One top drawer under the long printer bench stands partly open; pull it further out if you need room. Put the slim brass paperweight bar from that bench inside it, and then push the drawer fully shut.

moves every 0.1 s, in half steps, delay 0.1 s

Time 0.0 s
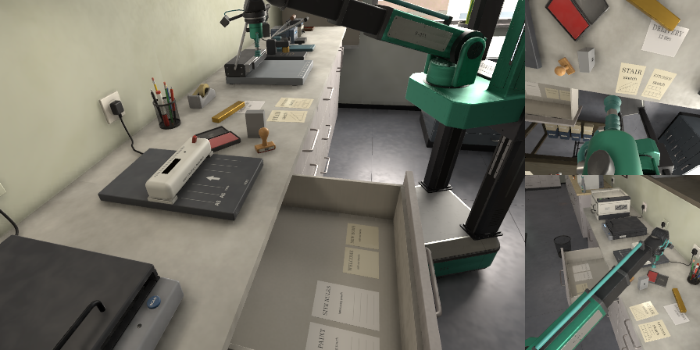C534 R491563507500600500486500599040e514523512

hold
R492506506500502500500
R480516518500504500500
R463532533500510500500
R449544548500516500500
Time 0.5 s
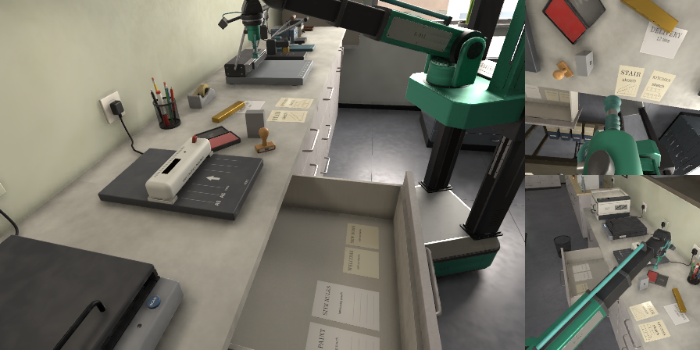C534 R488565510500600500488500599040e513524513

R441550555500522500500
R436552559500524500500
R436556559500524500500
R435556560500526500500
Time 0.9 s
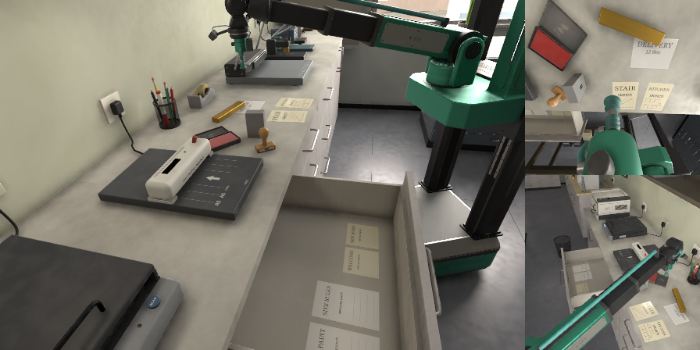C534 R476576522500600500504500600040e501533523

R436560559500526500500
R442564556500526500500
R447570549501524502500
R456572540501520502500
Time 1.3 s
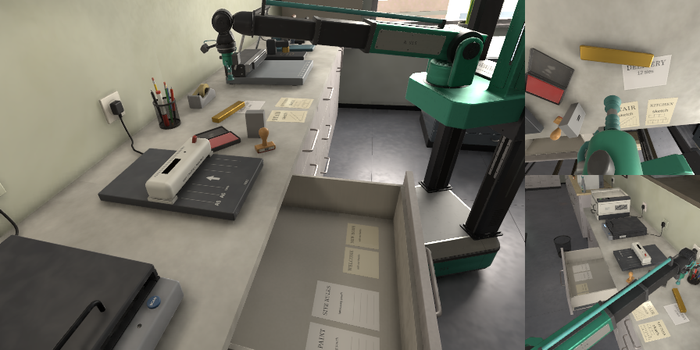C534 R461592535500600500525500597040e486547536

R471564527500514500500
R485552515500508500500
R496532505
R498516501
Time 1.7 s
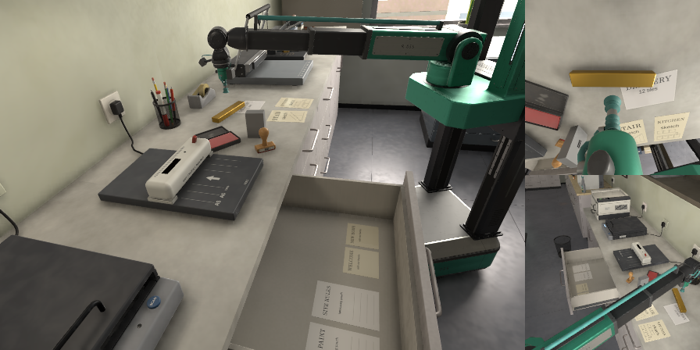C534 R457603539500600500532500595040e482556539

R500504500
hold
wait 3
R500518500
R500538500500502500460
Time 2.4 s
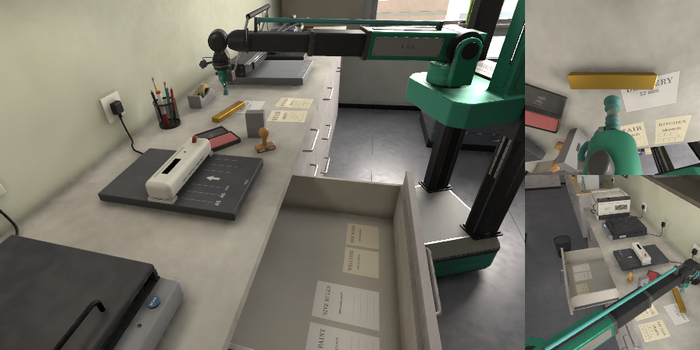C534 R457604539500600500532500595040e482559539

R500554500
R502558499500500500500
R502548499
R500534500
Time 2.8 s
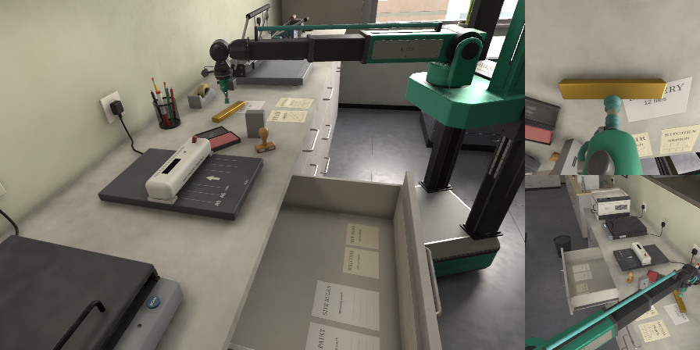C534 R457614539500600500533500595000e482567539

R500524500
R500520500
R500512500
hold
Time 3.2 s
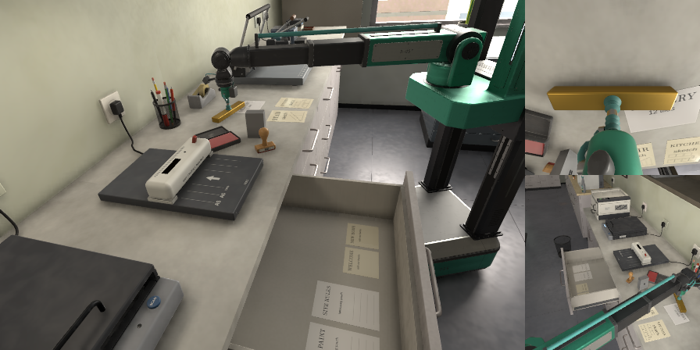C534 R457619539500600500532500595000e482571539

hold
hold
R500508500
R500500500
R500492500
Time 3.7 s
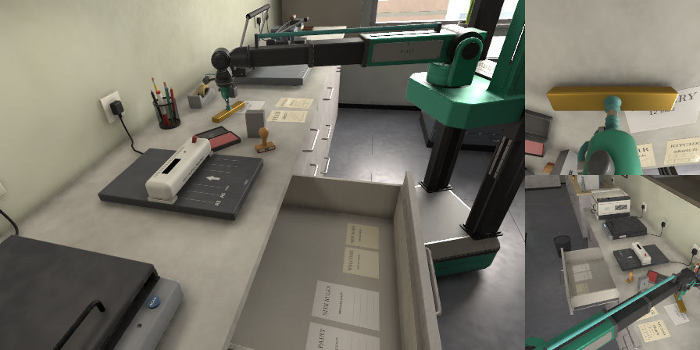C534 R457619539500600500532500595000e482572539

R500480500
R500466500
R502448499
R502432499
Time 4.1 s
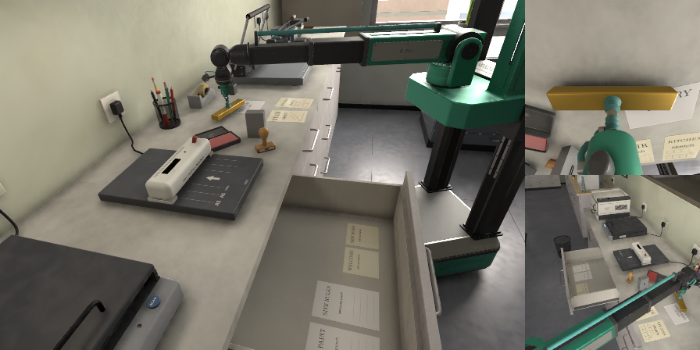C534 R457615539500600500532500595000e482569539

R500422500
R500422500
R500438500
R500454500
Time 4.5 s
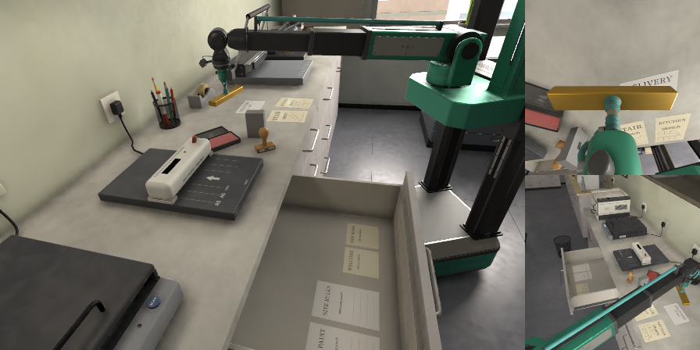C534 R457601539500600500532500595000e482557539

R503472501
hold
hold
R500494500
R501490497
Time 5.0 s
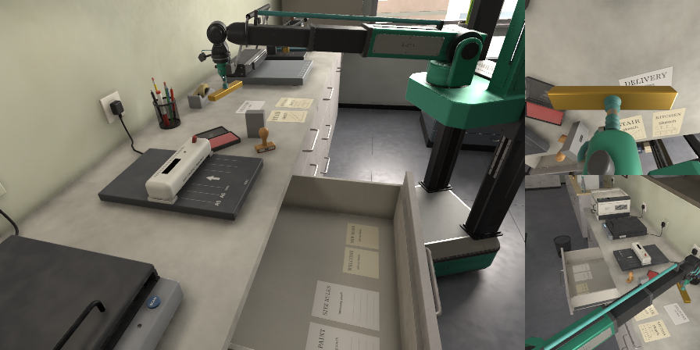C534 R457597539500600500532500595000e482552539

R506476490
R513460477
R525448455
R538446432
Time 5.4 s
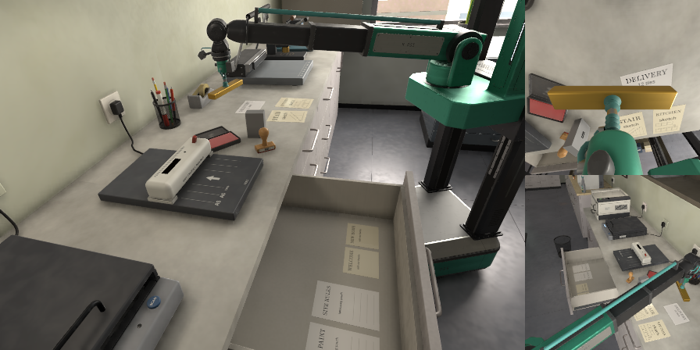C534 R459593535500600500532500595000e485547535

R548458415
R552470406500498500500
R553482401500496500500
R553490401500494500500
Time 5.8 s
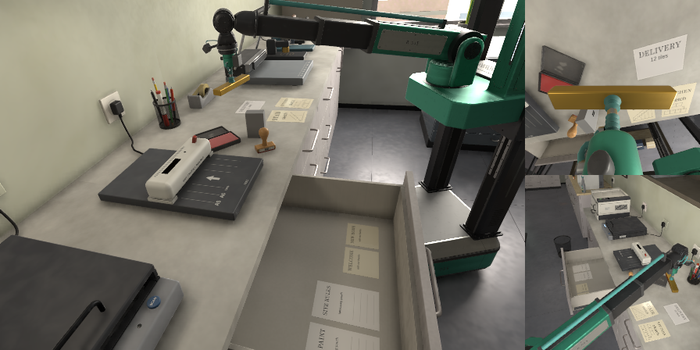C534 R467586519500600500532500595000e492542522

R553494401500494500500
R555494400500494500500
R553492401500494500500
R553492401500494500500
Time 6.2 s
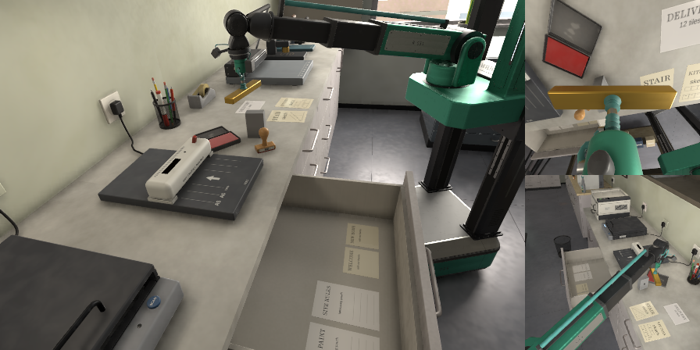C534 R479586498500600501528500596000e503542503

R553494404498494501500
R553494404497494499500
R555492400499494498500
R555492400500494500500
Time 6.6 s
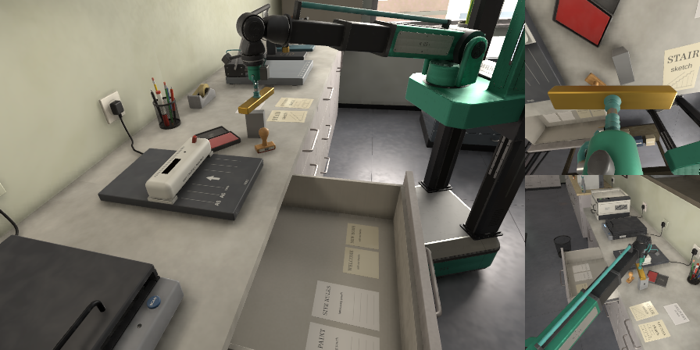C534 R490586477500600500524500597000e513542485

R552492402500494500500
R553492404500494500500
R553494401500494500500
R554494403500494500500
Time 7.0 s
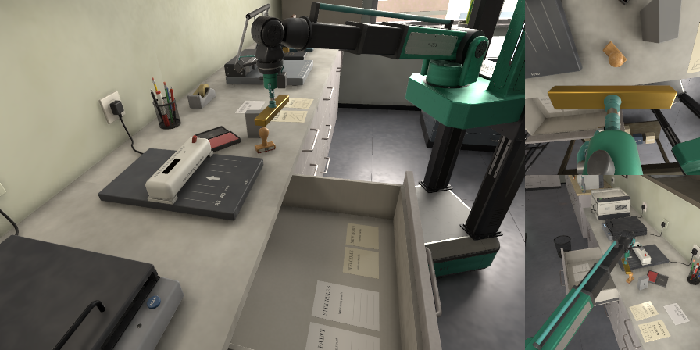C534 R501585455500600500519500598000e523542466

R553494401498494501500
R553496401498494501500
R553502401500494500500
R553512404500494500500
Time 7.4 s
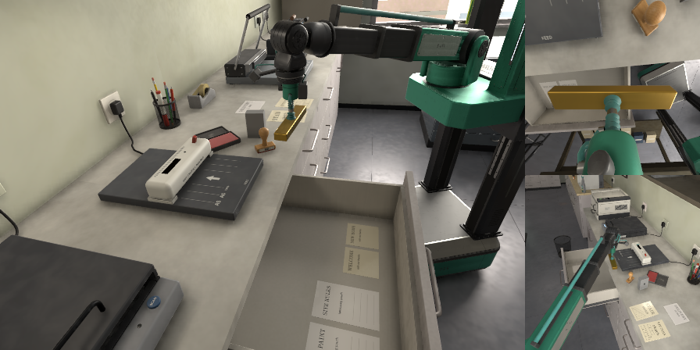C534 R514586431500600500514500599000e535543443

R549528410499494498500
R546544416499494498500
R538564427500494500500
R531578440
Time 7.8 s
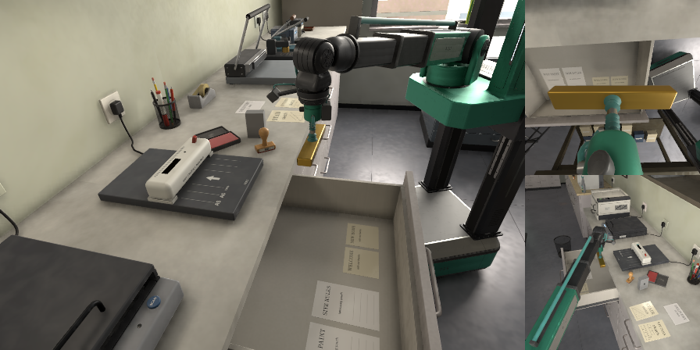C534 R523593414500600500510500599000e542549430

R523592458500496500500
R515596474498494501500
R509602486
R504606495
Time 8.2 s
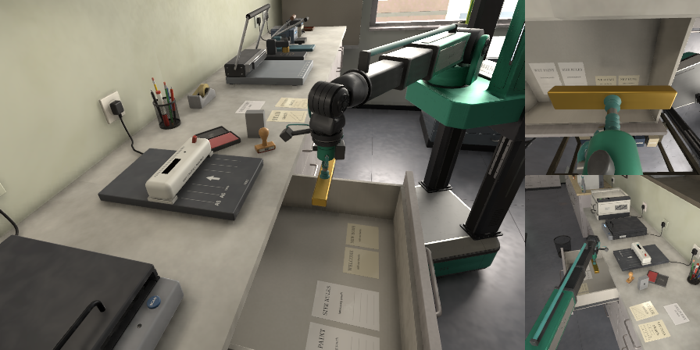C534 R529613403500600500507500600000e546566421

R502606499
R501604502
R501600502
R501588502
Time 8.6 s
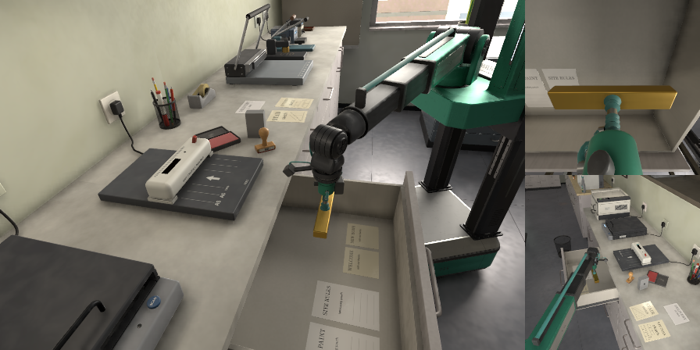C534 R529638402500600500506500600000e547588420

R500566500
R500540500
R501518502
R501502502
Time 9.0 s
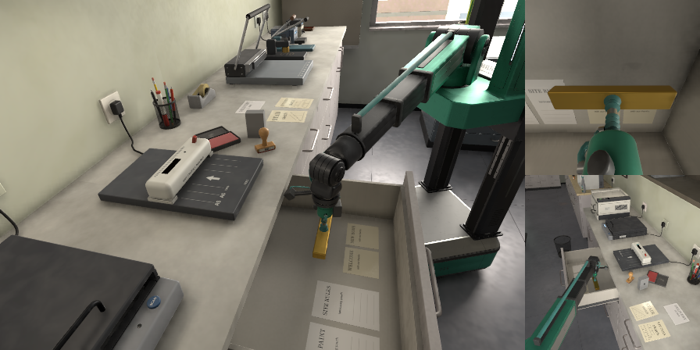C534 R529654402500600500506500600000e547602420

hold
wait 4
R503490501
hold
hold
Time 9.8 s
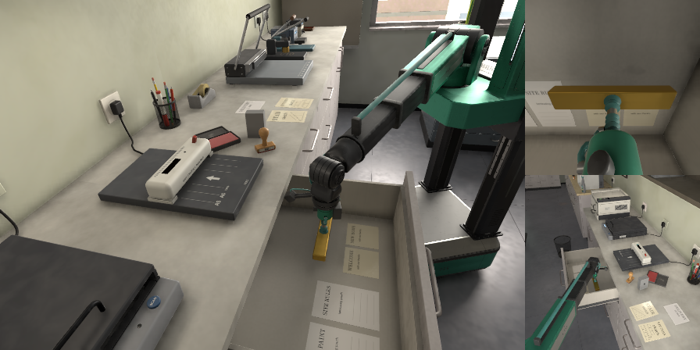C534 R529655403500600500506500600000e547603420

hold
R500510500
R500528500
R500538500
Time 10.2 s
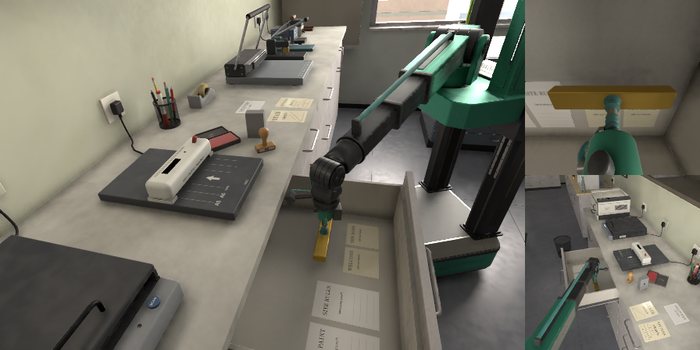C534 R529658403500600500506500600000e547604420

R501538502
R501530502
R501520502
R500512500
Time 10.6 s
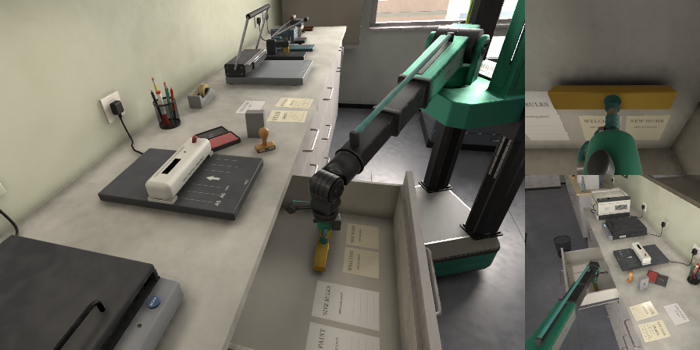C534 R529666403500600500506500600000e547612420

R500510500
R500504500
hold
hold
R500506500502500499530
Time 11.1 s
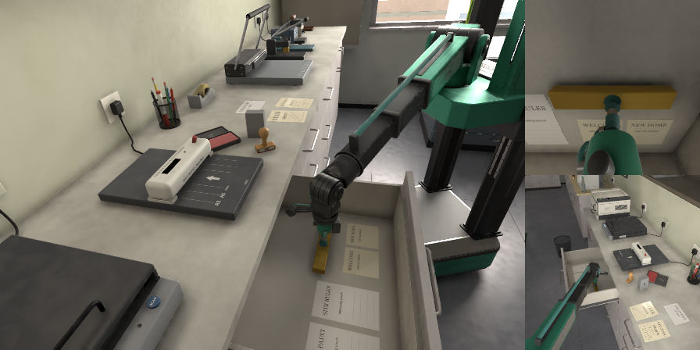C534 R529668403500600500506500600000e547615420

hold
hold
hold
R500504500
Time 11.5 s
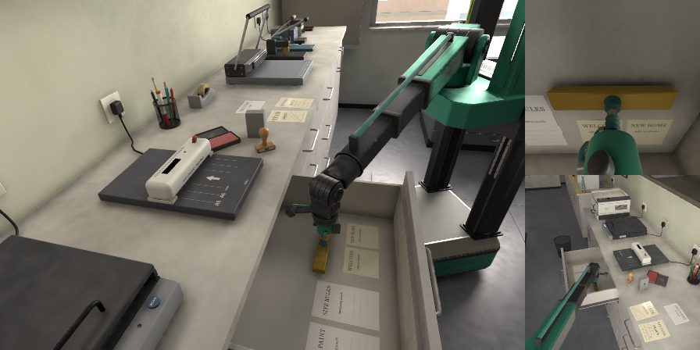C534 R529669403500600500506500600040e546615420

hold
hold
hold
R500488500
R500472500
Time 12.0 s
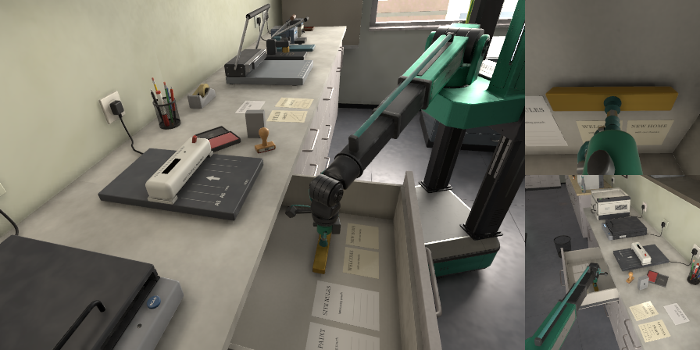C534 R529668403500600500506500600040e546614420

R500448500
R501426502
R501404502501500506500
R500392500503500514500
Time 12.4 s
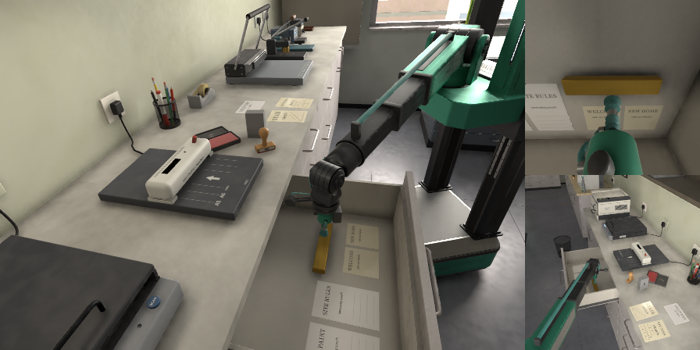C534 R529656403500600501506500600040e547606420

R504388500506500524500
R512392498509500529500
R528402494511500533500
R547410491511500537500
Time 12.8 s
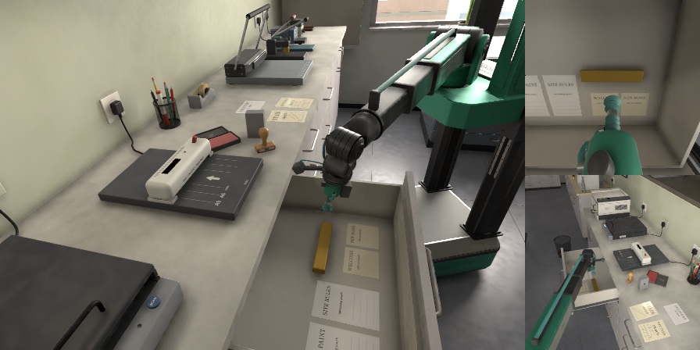C534 R532630402478597507507495600040e559582418

R568430486511500537500
R582450483511500537500
R596470480512500539500
R602486479512500539500
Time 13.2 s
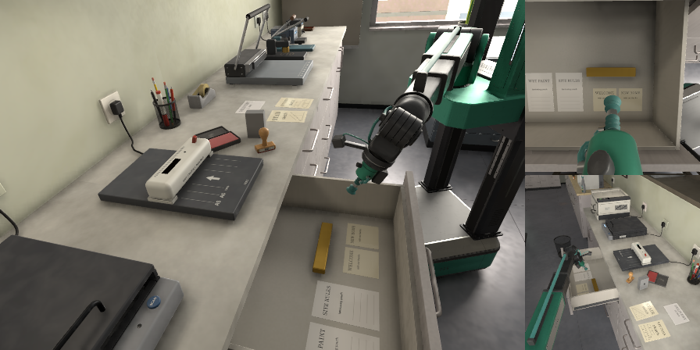C534 R546619399455589513509490599040e578576414

R601496480513500536500
R602500479513500536500
R601500480511500537500
R601502480511500537500
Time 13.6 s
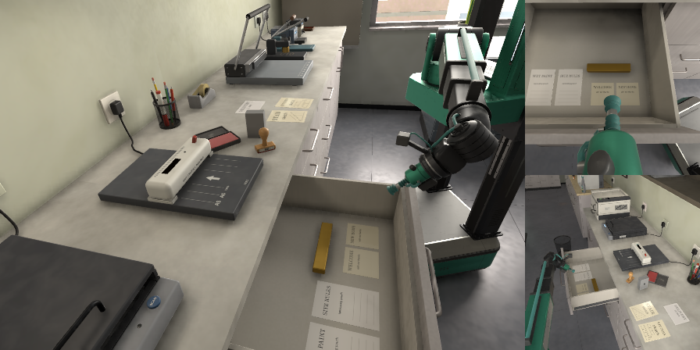C534 R568618395433571520512484598040e607582408

R602502479511500537500
R600510478511500537500
R587526480510500535500
R577550483512500535500
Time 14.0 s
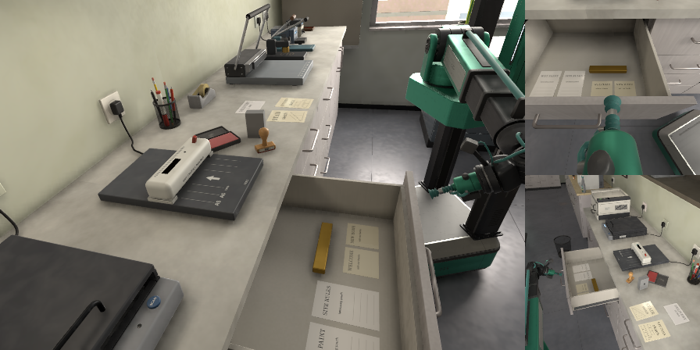C534 R590620390416548525517480596040e633592403

R551574489512500535500
R522592495510500535500
R493592504510500531500
R470578512508500523500
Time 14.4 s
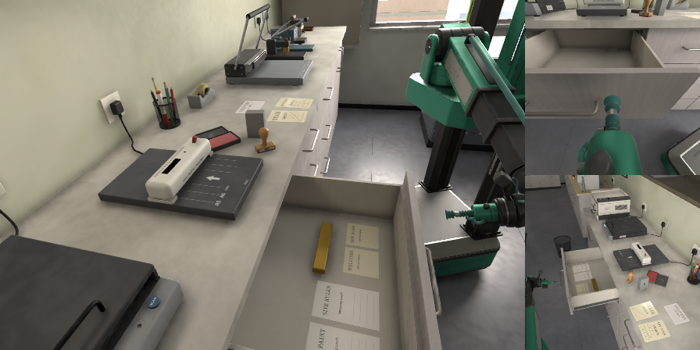C534 R598636388407523528523478595040e647615399

R448554517505502518500
R437526518502502512500
R441510518
R454502516
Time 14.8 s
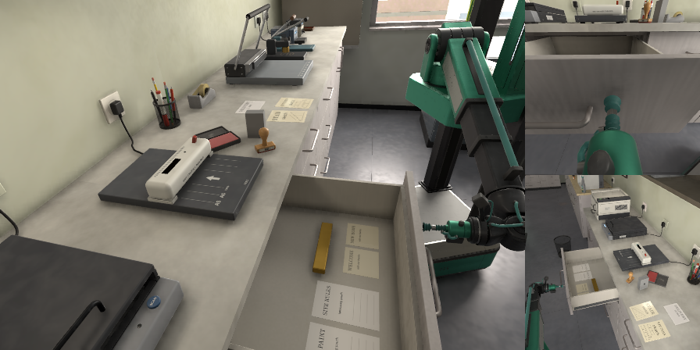C534 R586646392405510529527477594040e637632401

R464500513
R467498511
R476498506
hold
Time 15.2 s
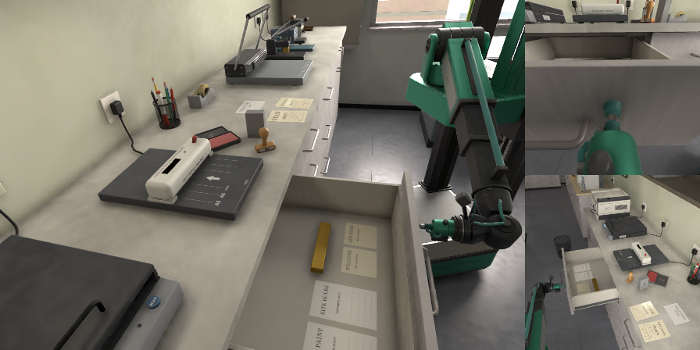C534 R581646394405510529526477594040e633632402

hold
R498498501
R495498503
R479498507
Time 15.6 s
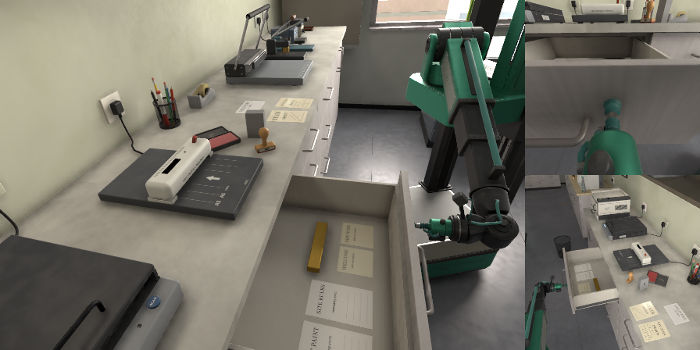C534 R580646394405510529526477594040e631632402

R457498514
R430498522501500502500
R408498527
R394498532502500504500
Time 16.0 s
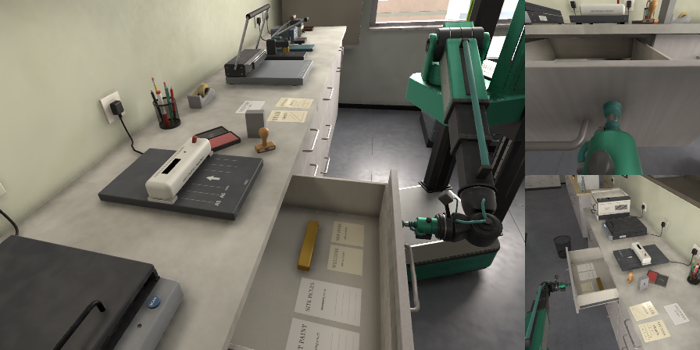C534 R570646397405509529526477594040e625632404

R388498533503500505500
R386498534503500505500
R389500535500500504500
R389500535500500504500
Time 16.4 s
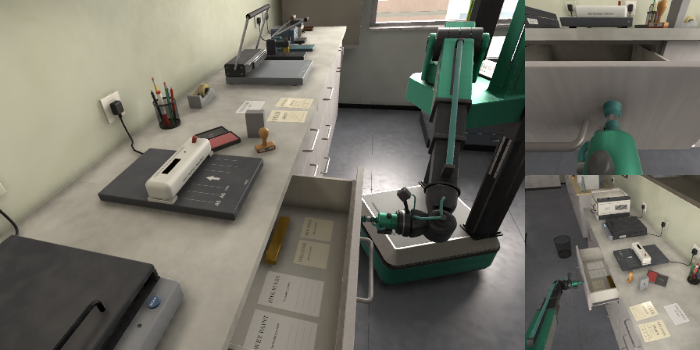C534 R548646404404505529527477593040e606634410

R387500536502500504500
R385502535503500505500
R386502534
R389502535500500504500
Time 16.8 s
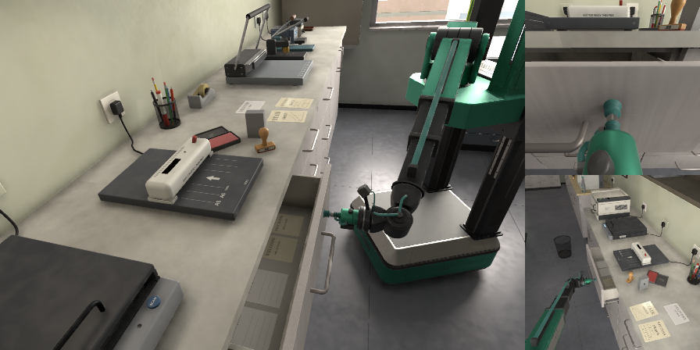C534 R522646411404501529528477593040e581636416

R393502533
R405502531
R422502524
R443500517
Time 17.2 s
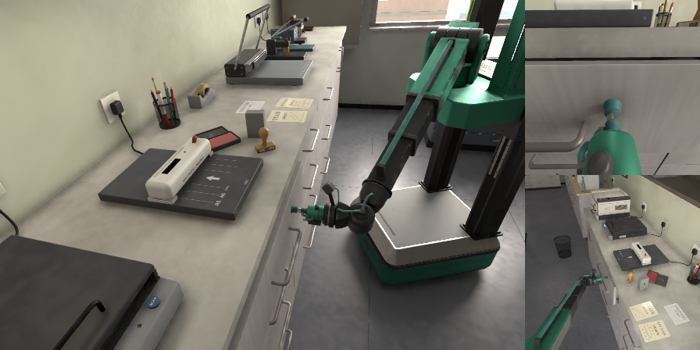C534 R505646417404500529528477593040e568637420

R457500514
R467500511
R471500509
R479500507
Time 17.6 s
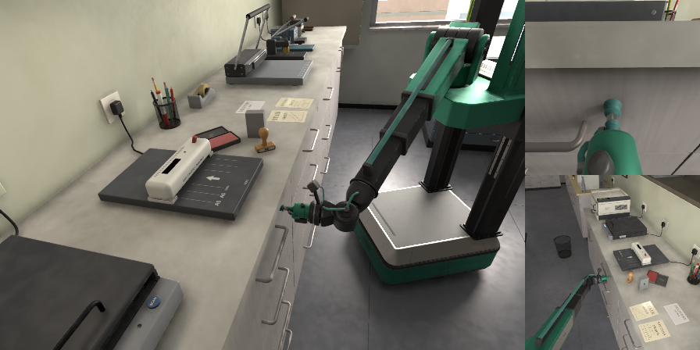C534 R497646419404500529528477593040e559637422

hold
R486500503
R484500504
R486500503
R498500501
